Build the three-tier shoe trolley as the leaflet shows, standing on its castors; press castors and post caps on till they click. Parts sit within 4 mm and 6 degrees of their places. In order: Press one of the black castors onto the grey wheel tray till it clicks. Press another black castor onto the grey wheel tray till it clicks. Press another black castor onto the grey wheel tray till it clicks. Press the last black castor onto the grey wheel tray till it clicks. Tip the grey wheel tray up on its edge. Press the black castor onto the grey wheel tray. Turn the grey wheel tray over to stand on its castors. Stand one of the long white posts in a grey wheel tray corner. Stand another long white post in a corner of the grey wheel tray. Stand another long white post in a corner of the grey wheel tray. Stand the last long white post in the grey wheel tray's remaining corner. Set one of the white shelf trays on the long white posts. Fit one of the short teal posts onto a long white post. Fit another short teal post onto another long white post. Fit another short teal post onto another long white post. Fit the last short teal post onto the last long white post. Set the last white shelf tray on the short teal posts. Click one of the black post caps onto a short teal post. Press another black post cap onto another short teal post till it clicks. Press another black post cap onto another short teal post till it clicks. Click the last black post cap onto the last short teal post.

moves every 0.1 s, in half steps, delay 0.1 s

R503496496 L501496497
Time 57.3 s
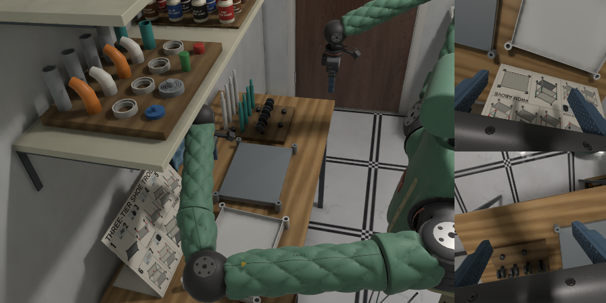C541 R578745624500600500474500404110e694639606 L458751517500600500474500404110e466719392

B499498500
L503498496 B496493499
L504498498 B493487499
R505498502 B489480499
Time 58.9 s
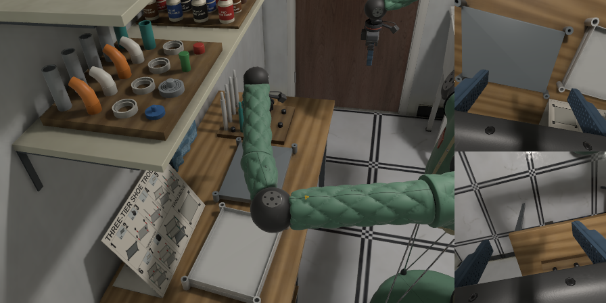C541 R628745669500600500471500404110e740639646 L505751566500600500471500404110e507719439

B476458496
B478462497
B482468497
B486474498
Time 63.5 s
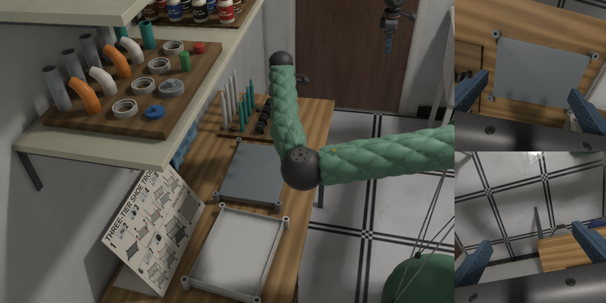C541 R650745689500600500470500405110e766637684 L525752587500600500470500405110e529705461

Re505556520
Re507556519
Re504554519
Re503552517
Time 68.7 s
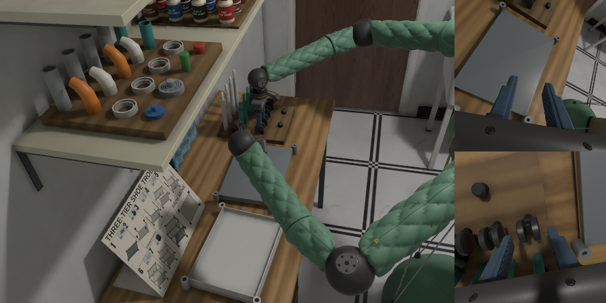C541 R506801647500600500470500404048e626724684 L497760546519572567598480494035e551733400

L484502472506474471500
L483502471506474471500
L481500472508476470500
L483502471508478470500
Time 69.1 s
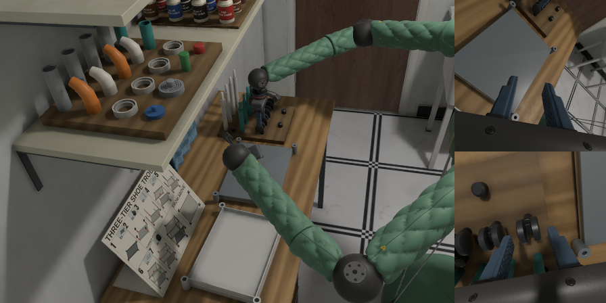C541 R506802647500600500470500404048e626724684 L493761540521565573591460510035e555735396

L484502472507478468500
L483500471506478466500
L483500471506480466500
L484500472507482468500
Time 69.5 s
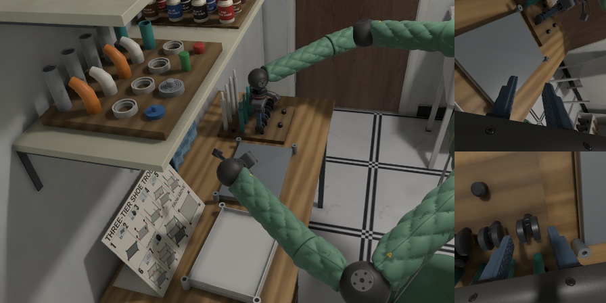C541 R506802647500600500470500404048e626724684 L489762534522556580577439521035e558738392

L484502472507482468500
L481502472506482466500
L484500472505482465500
L484502472505484465500
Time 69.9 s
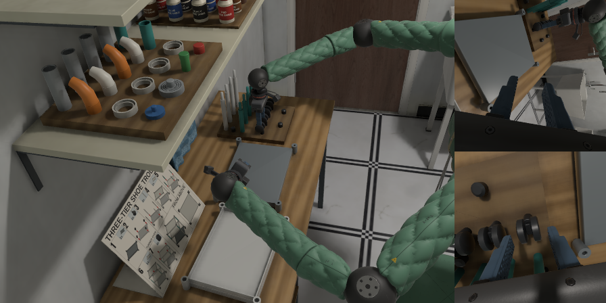C541 R506802647500600500470500404048e626724684 L485763528524547585557422527035e561740389

L484500472505486465500
L483498471505486465500
L483500471505486465500
L485502474504488467500
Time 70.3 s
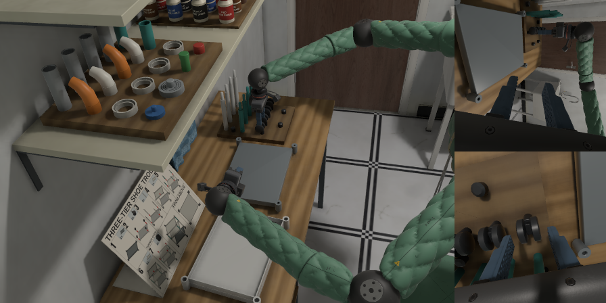C541 R506802647500600500470500404048e626724684 L481763522525537589531409529035e563741388

L488500479504490472500
L491498484502492480500
L497496490503496489500e492502514
L500496496501498495500
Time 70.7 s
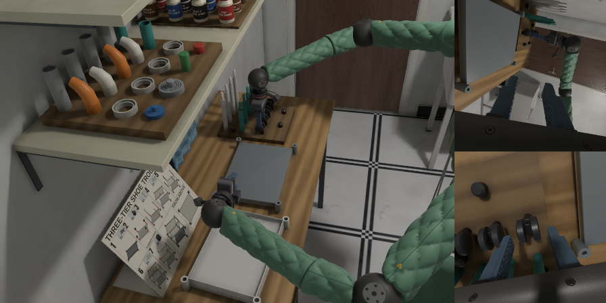C541 R506802647500600500470500404048e626724684 L478764517525529592510404528035e564742387

hold
hold
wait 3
R504496502 L504494502
R506494503 L506492503
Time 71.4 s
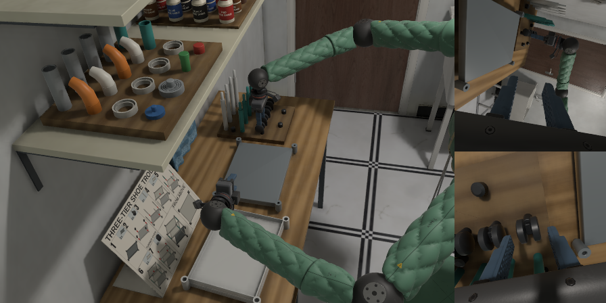C541 R506802647500600500470500404048e626724684 L477764516525528593507404527035e564742387

L506494503
hold
hold
hold
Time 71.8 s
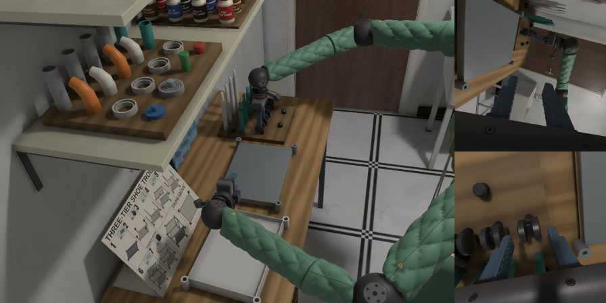C541 R506801647500600500470500404048e627724685 L478764516525528593507404527035e564741386

R503506501
R501518502
R502538503
R502550503
R501552502
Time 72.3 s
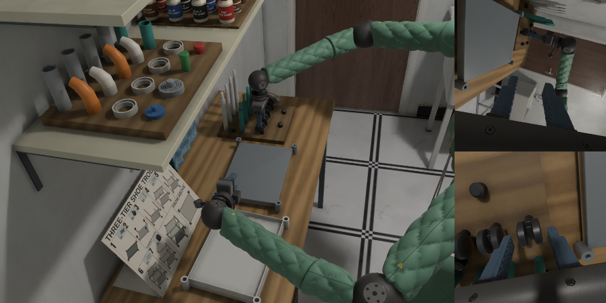C541 R506805647500600500470500404048e626726684 L478764516525528593507404527035e564741386

R501542502
R503526501
R504512502
R503502501
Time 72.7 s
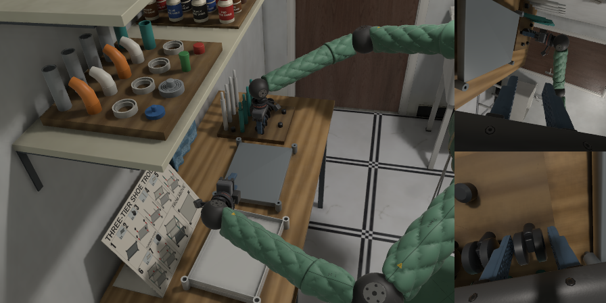C541 R506815648500600500470500404048e626730682 L478764516525528593507404527035e564741386

hold
R503498501500500500460
R503498501500500500460
R503498501500500500460
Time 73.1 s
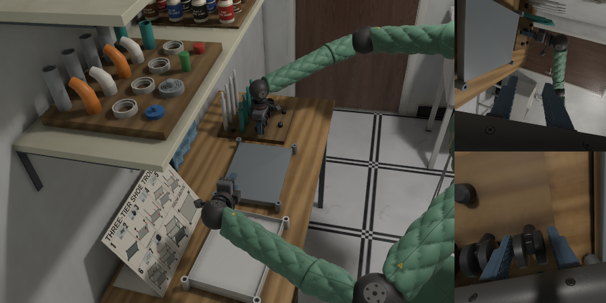C541 R506815648500600500470500404044e626731682 L478764516525528593507404527035e564741386

R503498501500500500490
R503496501500500500490
R503490501500500500490
R503480501e484490493
R501464502e485486495
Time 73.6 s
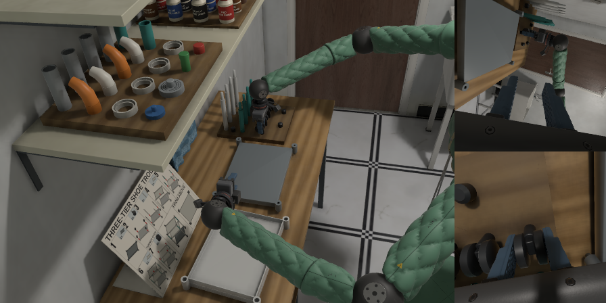C541 R506815648500600500470500404035e626730682 L478764516525528593507404527035e564741386

R500450500500502500500e485486495
R496446489500506500500e481488490
R489448474500512500500
R478462455500520500500
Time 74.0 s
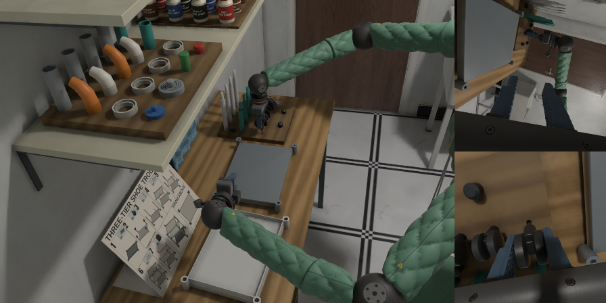C541 R506807647500600500469500405035e626726683 L478764516525528593507404527035e564742386

R469476439500528500500
R464488426500534500500
R460492419500536500500e434512439
R459494417501538502500e434514434
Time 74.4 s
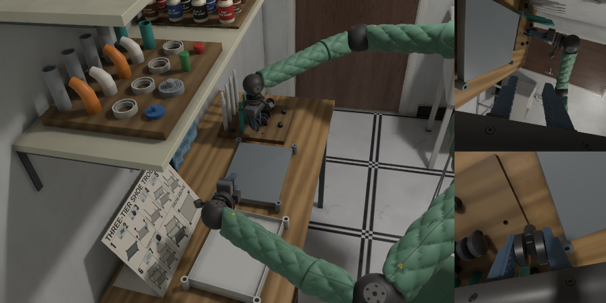C541 R499801635501600500451500413035e618726677 L478764516525528593507404527035e564742386

R460494419501538502500e435514432
R462494418498538501500e435516429
R459492418498538501500e435514424
R460494419500538500500e438514421
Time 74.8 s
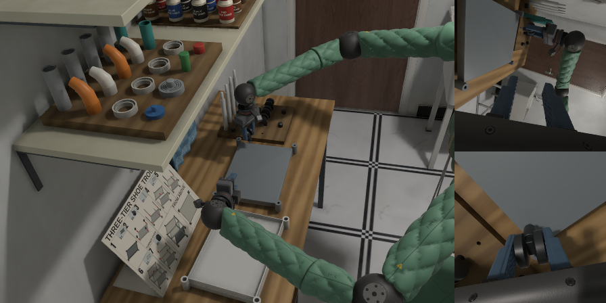C541 R490801618501600500429500429035e607728666 L478764516525528593507404527035e564741386

R458494416501538502500e437512416
R459494418501538502500e441512414
R459494418501538502500e441510411
R461494417500538500500e443510406
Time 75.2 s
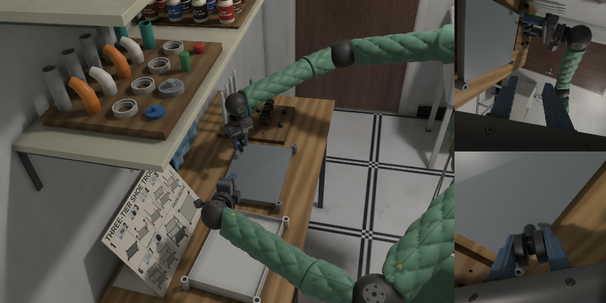C541 R481800600500600500413501451035e596729653 L478764516525528593507404527035e564741386

R460492419500538500500e445508402
R459492418499538503500e443502399 L504494502
R459494418501538502500
R460492419501538502500
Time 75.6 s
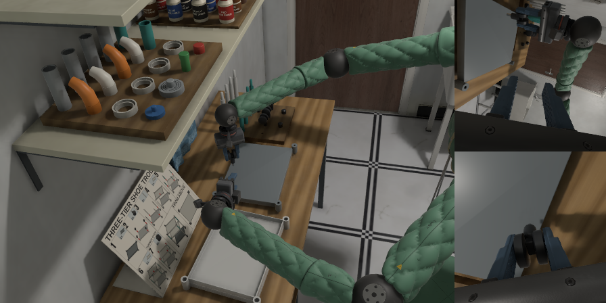C541 R472800583501600500403501478035e586730637 L478764516525528593507404527035e564741386

R461492416501538502500
R461494421501538502500
R461494421498538501500
R464492426499534503500e459484374
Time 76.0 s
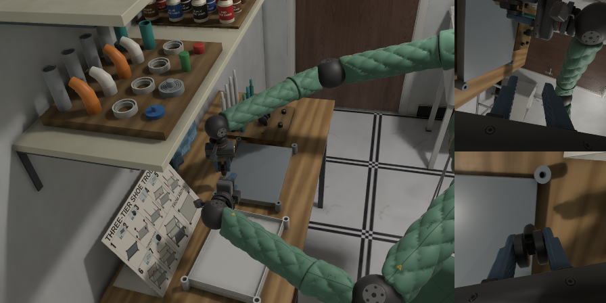C541 R463799565501600501400501505035e578730618 L478764516525528593507404527035e564741386

R471492434501530502500
R481492456501520502500
R492496475498512501500
R497496490498506501500
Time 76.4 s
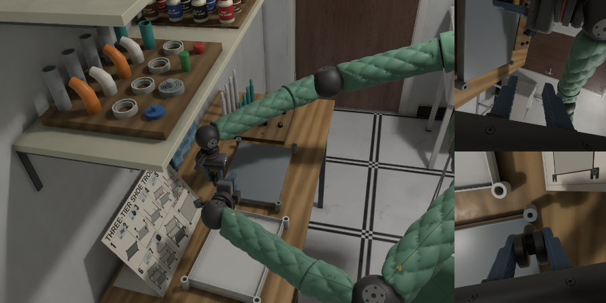C541 R456799552501600501404500526035e573727601 L478764516525528593507404527035e564741386

hold
R504494500
hold
R504496500
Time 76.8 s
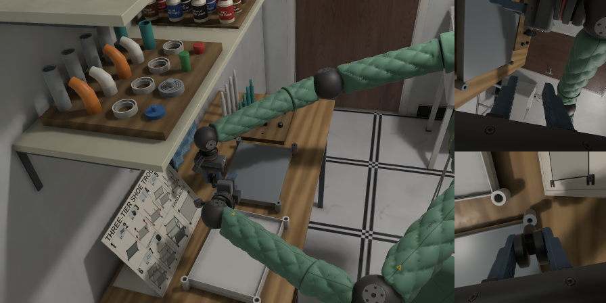C541 R455799551500600500404500529035e573727599 L478764517525528593507404527035e564741386

R504502500
R505506501
R504512502
R505518504
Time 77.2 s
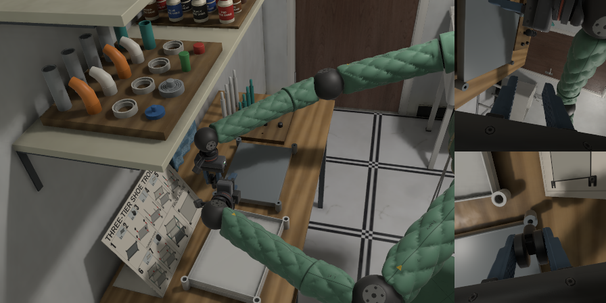C541 R455800550500600500404500529035e573727599 L478764516525528593507404527035e564741386

R505520501
R504518502
R504514502
R505514501
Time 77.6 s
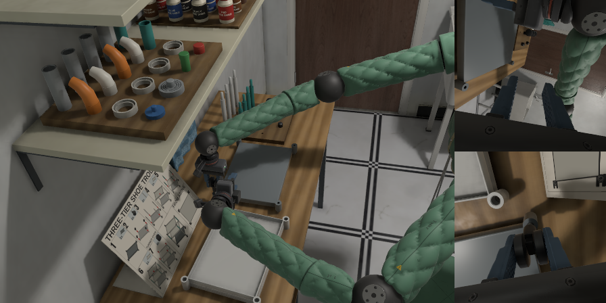C541 R455804551501600500404501529035e573729597 L478764516525528593507404527035e564741386

R505516501
R505518501
R505516501
R505520501
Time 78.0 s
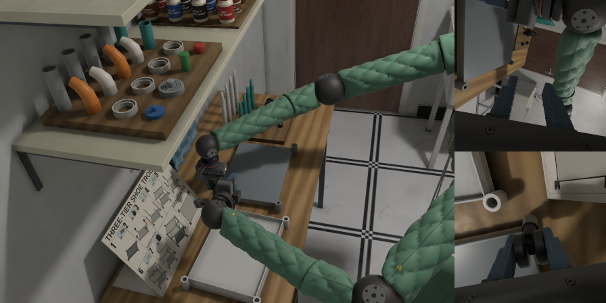C541 R455808551500600500404500529035e573731595 L478764516525528593507404527035e564741386

R505524501
R505526501
R506526503
R506524503
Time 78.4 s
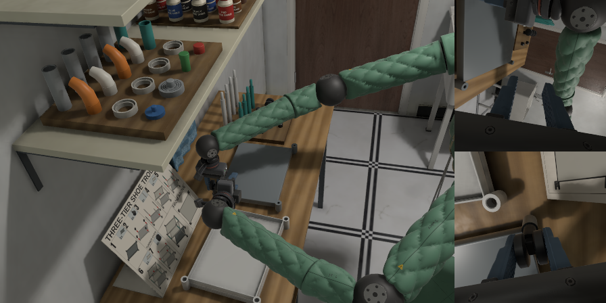C541 R455808551500600500404500529035e573731593 L478763516525528593508404527035e564741387

R506512503
R505502501
R505498501
hold
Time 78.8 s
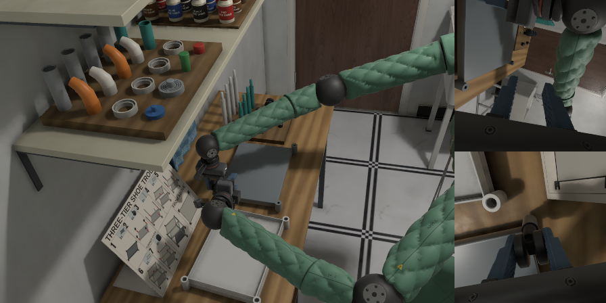C541 R455808551500600500404500529035e573731594 L478764516525528593507404527035e564742387

R508498502500500500500
hold
R508492502
hold
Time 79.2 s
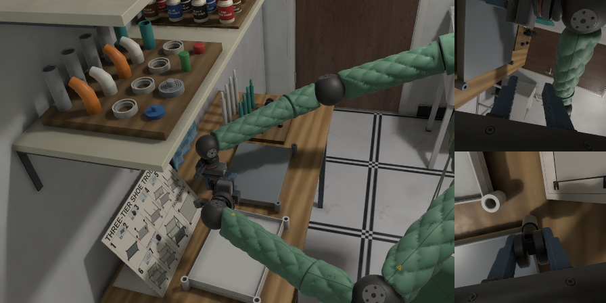C541 R455808551500600500404500529035e573731595 L478764516525528593507404527035e564741386

hold
R505494501
hold
R505494501500500500513
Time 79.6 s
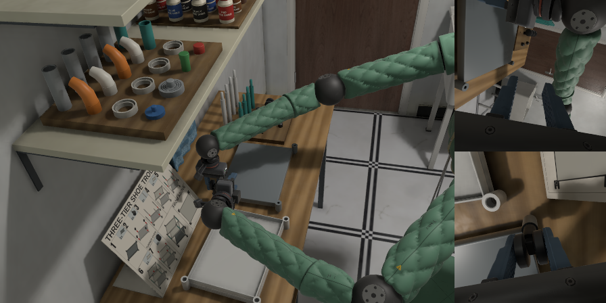C541 R455808551500600500404500529035e574732596 L478764516525528593507404527035e564741386

hold
hold
hold
R504494502
